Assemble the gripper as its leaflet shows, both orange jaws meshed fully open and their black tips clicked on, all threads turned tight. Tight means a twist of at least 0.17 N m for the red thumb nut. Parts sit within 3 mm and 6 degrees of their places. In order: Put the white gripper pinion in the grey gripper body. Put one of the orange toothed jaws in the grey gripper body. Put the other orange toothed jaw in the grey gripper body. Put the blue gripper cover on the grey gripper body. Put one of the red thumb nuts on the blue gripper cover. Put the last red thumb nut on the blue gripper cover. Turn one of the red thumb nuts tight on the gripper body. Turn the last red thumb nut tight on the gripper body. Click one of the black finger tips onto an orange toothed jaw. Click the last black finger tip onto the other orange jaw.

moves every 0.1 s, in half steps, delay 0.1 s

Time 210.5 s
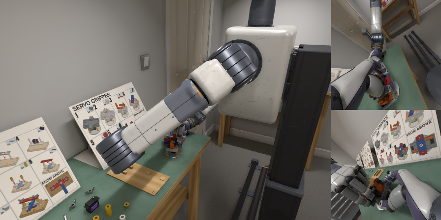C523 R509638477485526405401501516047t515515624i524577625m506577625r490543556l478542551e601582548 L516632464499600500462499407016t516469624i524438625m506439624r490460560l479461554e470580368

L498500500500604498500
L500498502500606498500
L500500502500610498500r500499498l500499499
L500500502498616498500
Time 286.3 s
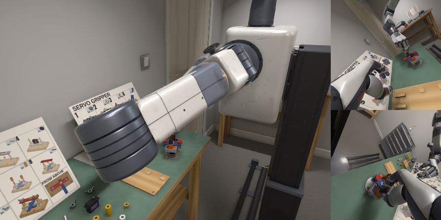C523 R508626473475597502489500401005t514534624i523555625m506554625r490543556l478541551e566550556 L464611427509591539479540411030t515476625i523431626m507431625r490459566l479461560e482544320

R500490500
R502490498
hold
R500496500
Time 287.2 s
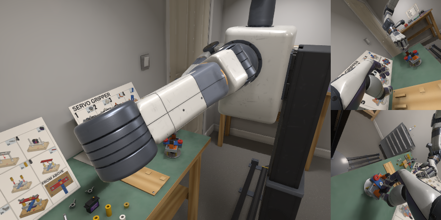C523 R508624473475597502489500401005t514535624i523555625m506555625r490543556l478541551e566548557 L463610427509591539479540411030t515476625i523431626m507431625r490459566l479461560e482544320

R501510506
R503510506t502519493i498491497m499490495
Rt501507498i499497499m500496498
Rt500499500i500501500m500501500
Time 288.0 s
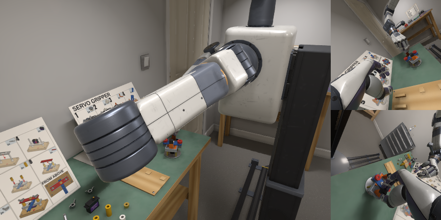C523 R508626474475597502489499401014t514530624i523560625m506559625r490543556l478541551e567549557 L463610427509591539479540411030t515476625i523431626m507431625r490459566l479461560e482544320

Rt500499500i501504500r500498507l501498506
R500498500l500499503
R500486500r500500504
R498472500r500500502l500500502
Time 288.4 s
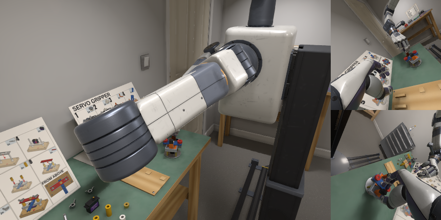C523 R508626474475597502489500401022t514528624i524565625m506566625r490540563l478540556e567549557 L463610427509591539479540411030t515476625i523431626m507431625r490459566l479461560e482544320

R498464500r500500502
R500464500
R502476500r500500501l500500501
R500490500l500500501
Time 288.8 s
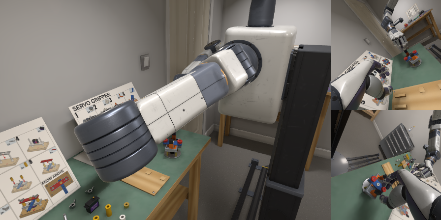C523 R508619474475597502489499401022t514528624i524565625m506566625r490541565l478540558e567546558 L463610427509591539479540411030t515476625i523431626m507431625r490459566l479461560e482544320

hold
hold
R500500500
R503498508498506500500t501488500i500512500m500512500
R506496521496514499500t501481500i500519500m500519500
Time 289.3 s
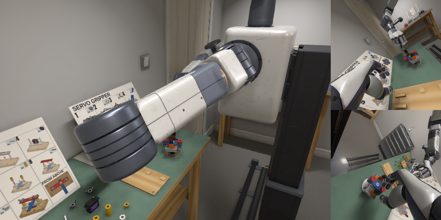C523 R508619474475597502489500401022t514528624i524565625m506566625r490541566l478540559e568545558 L463610427509591539479540411030t515476625i523431626m506431625r490459566l479461560e482544320

R509492539493522497500e550492518
R513490555491526497500t500491500l501499501e564486520
R515488566489526498500
R518488572489526498500
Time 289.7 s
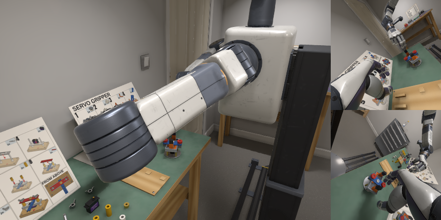C523 R510617480477597501476496403058t515510624i524583625m506584625r490541566l478539559e576544561 L463610427509591539479540411030t515476625i523431626m507431625r490459566l479461560e482544320

R516488574488526498500
R519488576486526498500
R517488576484526499500
R518488574484524499500
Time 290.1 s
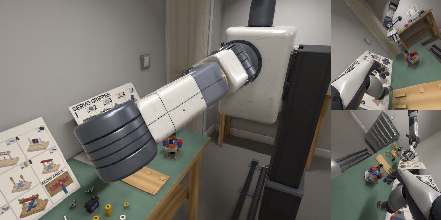C523 R513615495478597497460488409060t515509624i524584625m506585625r490541566l479539560e594542563 L463610427509591539479540411030t515476625i523431626m507431625r490459566l479461560e482544320

R516488574482524499500
R516488572480524499500
R515490568478524502500
R516492560476524502500
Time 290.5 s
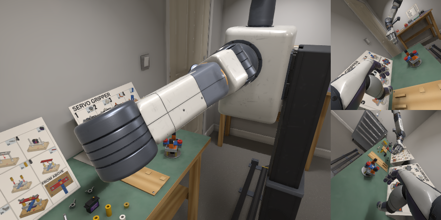C523 R517612509477597488445477420060t515509624i524584625m506585625r490541566l479539560e610542562 L463610427509591539479540411030t515476625i523431626m507431625r490459566l479461560e482544320

R515494552474524504500
R512494545475524506500
R507496531479520506500
hold
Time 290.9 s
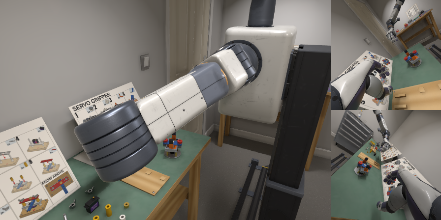C523 R520610519471593476434463435060t515509624i524584625m506585625r490541566l479539560e621542560 L463610427509591539479540411030t515476625i523431626m507431625r490459566l479461560e482544320

R501500504
hold
hold
hold
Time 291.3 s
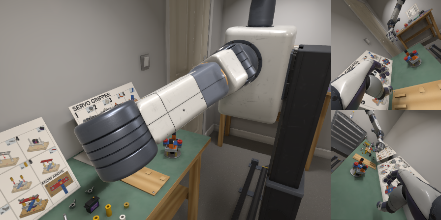C523 R520610521469591473431459440060t515509624i524584625m506585625r490541566l479539560e623542559 L463610427509591539479540411030t515476625i523431626m507431625r490459566l479461560e482544320

hold
hold
hold
hold
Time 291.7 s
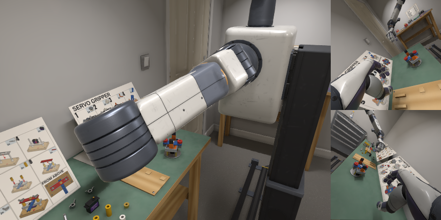C523 R520610521469591473431459440060t515509624i524584625m506585625r490541566l479539560e623542559 L463610427509591539479540411030t515476625i523431626m507431625r490459566l479461560e482544320

hold
hold
hold
hold
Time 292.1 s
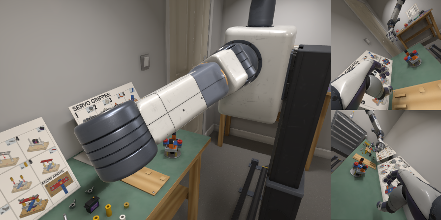C523 R520610521469591473431459440060t515509624i524584625m506585625r490541566l479539560e623542559 L463610427509591539479540411030t515476625i523431626m507431625r490459566l479461560e482544320

done
